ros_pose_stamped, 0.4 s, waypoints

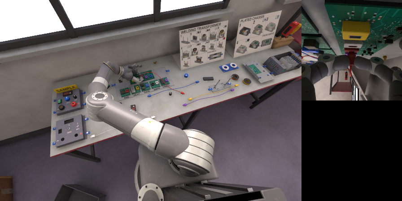R 693 133 39, 17 -75 -63, 98 21 1, 7, tips 0 -16 159, 30 92 177, 0 14 161, -30 91 178. Base. Camera 6 148 852, 49 -7 -87, -13 -99 0
pose: {position: {x: 0.6931, y: 0.1329, z: 0.0385}, orientation: {x: 0.569, y: 0.702, z: -0.263, w: 0.337}}
gripper: {position: 0.0069}
thumb: {thumb_x: 0.0000, thumb_y: -0.0161, thumb_z: 0.1588}
index: {index_x: 0.0303, index_y: 0.0922, index_z: 0.1773}
middle: {middle_x: 0.0000, middle_y: 0.0140, middle_z: 0.1608}
ring: {ring_x: -0.0303, ring_y: 0.0914, ring_z: 0.1776}
base: {forward: 0.0000, left: 0.0000, turn_left: 0.000}

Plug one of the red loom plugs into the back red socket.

pose: {position: {x: 0.6932, y: 0.1343, z: 0.0384}, orientation: {x: 0.569, y: 0.704, z: -0.263, w: 0.335}}
gripper: {position: 0.0000}
thumb: {thumb_x: 0.0000, thumb_y: -0.0087, thumb_z: 0.1533}
index: {index_x: 0.0303, index_y: 0.0933, index_z: 0.1768}
middle: {middle_x: 0.0000, middle_y: 0.0025, middle_z: 0.1538}
ring: {ring_x: -0.0303, ring_y: 0.0932, ring_z: 0.1770}
